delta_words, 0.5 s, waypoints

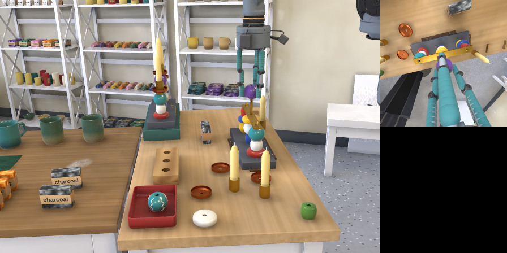R 181 322 1164, 0 100 0, -53 0 85, 46. Base. Camera 519, -1 35 94, 100 3 0

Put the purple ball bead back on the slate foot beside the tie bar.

R left 1 down 12 close 1 B500500500
